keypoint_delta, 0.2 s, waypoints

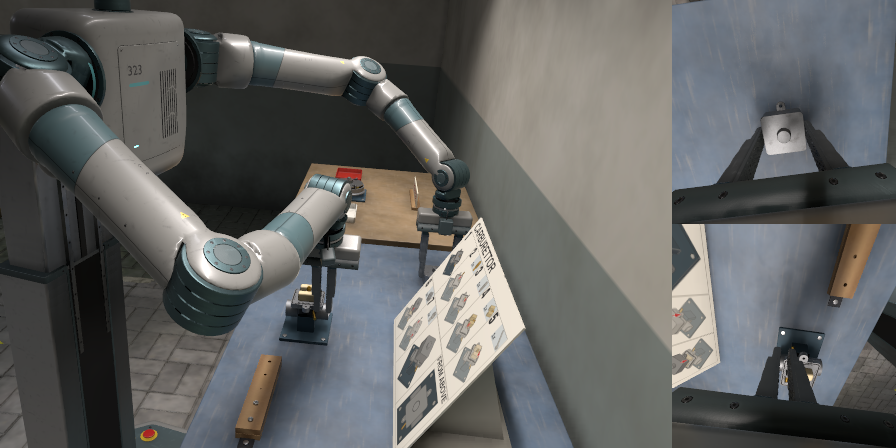R 11 570 991, 2 97 26, -100 0 9, 12. L 296 634 1292, 0 100 0, 100 0 -6, 64. Base. Camera 660, 2 37 93, 100 -6 0

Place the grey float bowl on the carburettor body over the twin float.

R503494512500506472500507472 L500500500493501500507501500 B500500500
